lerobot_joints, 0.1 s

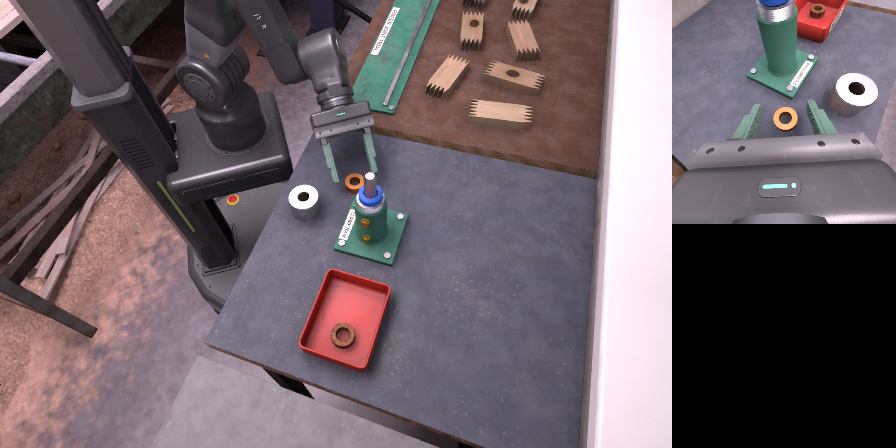R joints 37 24 136 -112 43 -23, 284 -317 43, 1 -80 -60, -100 -1 0, 64. Torso joints 369. Camera 182 -814 674, 5 53 -85, 97 -24 -9
{"j1.pos": 37.2, "j2.pos": 23.7, "j3.pos": 136.2, "j4.pos": -111.7, "j5.pos": 42.7, "j6.pos": -23.4, "grip.pos": 59, "t1.pos": 368.8}

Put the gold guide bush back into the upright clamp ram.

{"j1.pos": 37.5, "j2.pos": 24.7, "j3.pos": 136.3, "j4.pos": -112.8, "j5.pos": 42.9, "j6.pos": -22.3, "grip.pos": 59, "t1.pos": 368.8}
